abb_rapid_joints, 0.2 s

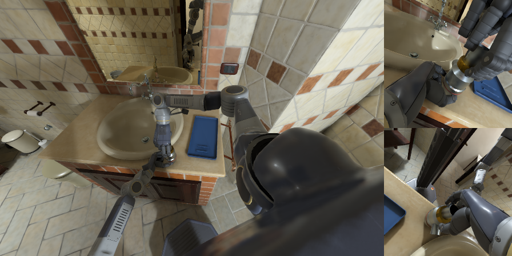R joints 32 82 -99 65 121 -92 -114, 456 -149 123, 0 1 -100, -82 57 0, 55, tips 15 11 124, 24 82 125, 6 82 126, -10 40 66, -21 39 59. L joints 27 17 -72 76 57 -21 26, 458 -138 28, -11 -86 -50, -99 13 0, 32, tips 15 -14 124, 15 -79 125, 6 -45 63, -10 -42 56, -22 -41 51. Torso joints 708. Base. Head -35 48. Camera 99 -46 670, 55 -38 -75, -57 -82 0
T_ROB_R: MoveAbsJ [32.0,82.0,-99.3,65.3,120.9,-92.3,-114.1], vmax, fine, tool0;
T_ROB_R: g_MoveTo 55.5;
T_ROB_R: Set_thumb [14.7,11.3,124.4];
T_ROB_R: Set_index [24.0,81.8,125.4];
T_ROB_R: Set_middle [6.1,81.8,125.7];
T_ROB_R: Set_ring [-9.6,40.1,65.7];
T_ROB_R: Set_little [-21.3,39.4,59.4];
T_ROB_L: MoveAbsJ [27.2,17.5,-72.0,76.1,57.3,-20.9,26.1], vmax, fine, tool0;
T_ROB_L: g_MoveTo 32.4;
T_ROB_L: Set_thumb [15.4,-14.4,124.4];
T_ROB_L: Set_index [15.2,-78.7,125.4];
T_ROB_L: Set_middle [6.5,-45.1,63.0];
T_ROB_L: Set_ring [-10.1,-42.4,56.1];
T_ROB_L: Set_little [-21.6,-41.4,51.0];
Set_torso [708.3];
Set_base [0.0,0.0,0.0];
Set_head [-34.6,48.1];

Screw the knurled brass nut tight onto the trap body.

T_ROB_R: MoveAbsJ [22.2,83.6,-101.8,59.9,115.3,-103.7,-136.3], vmax, fine, tool0;
T_ROB_R: g_MoveTo 55.8;
T_ROB_R: Set_thumb [14.8,11.1,124.4];
T_ROB_R: Set_index [24.0,81.6,125.5];
T_ROB_R: Set_middle [6.1,82.4,125.8];
T_ROB_R: Set_ring [-9.7,40.1,65.6];
T_ROB_R: Set_little [-21.1,39.2,59.2];
T_ROB_L: MoveAbsJ [27.3,17.4,-72.1,76.1,57.4,-20.9,26.0], vmax, fine, tool0;
T_ROB_L: g_MoveTo 17.1;
T_ROB_L: Set_thumb [18.9,-47.6,116.3];
T_ROB_L: Set_index [18.6,-47.5,117.4];
T_ROB_L: Set_ring [-10.2,-42.6,55.8];
T_ROB_L: Set_little [-21.2,-41.4,51.0];
Set_torso [709.2];
Set_base [-0.1,0.0,0.0];
